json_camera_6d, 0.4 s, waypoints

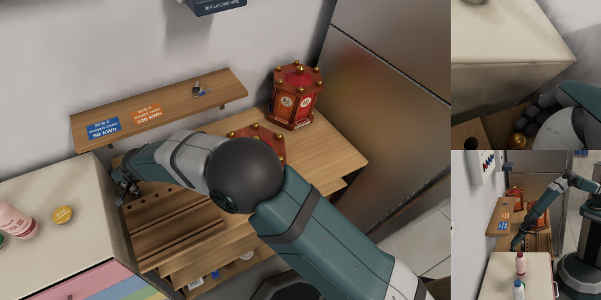R -291 127 800, 8 63 77, -82 -41 41, 26, tips 15 26 124, 24 67 125, 7 68 125. Base. Camera 730, -1 -60 -80
{"arm": {"position": [-0.291, 0.127, 0.800], "rotation": [-0.572, 0.663, -0.484, -0.817, -0.406, 0.410], "gripper": 0.026, "thumb": [0.015, 0.026, 0.124], "index": [0.024, 0.067, 0.125], "middle": [0.007, 0.068, 0.125]}, "base": [0.000, 0.000, 0.000]}

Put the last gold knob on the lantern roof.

{"arm": {"position": [-0.292, 0.127, 0.801], "rotation": [-0.572, 0.663, -0.483, -0.817, -0.407, 0.409], "gripper": 0.018, "thumb": [0.015, 0.030, 0.124], "index": [0.024, 0.063, 0.125], "middle": [0.007, 0.064, 0.125]}, "base": [0.000, 0.000, 0.000]}
